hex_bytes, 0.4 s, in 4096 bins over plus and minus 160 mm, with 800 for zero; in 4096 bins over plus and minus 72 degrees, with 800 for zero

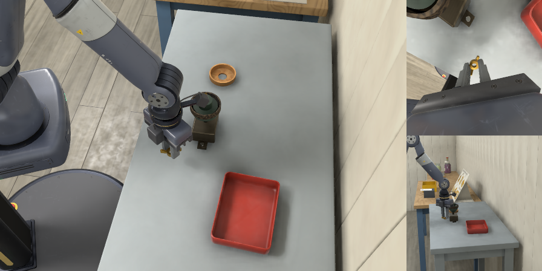R -84 839 560, 0 100 1, 69 1 -73, 21. Camera 904, -1 81 58, 100 1 0

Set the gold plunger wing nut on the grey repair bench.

7D680CA38800800800FEE
